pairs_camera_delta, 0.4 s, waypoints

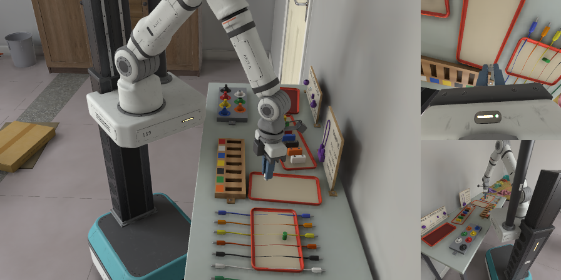R 166 95 1215, 0 83 55, 31 53 -79, 12. Base. Camera 846, 0 -83 -56

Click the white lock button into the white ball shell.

position x=-9 y=-88 z=+129 rotation rx=+0.3 ry=+4.2 rz=+2.8 grip=-12 | base forward=+0 left=+0 turn_left=+0.0
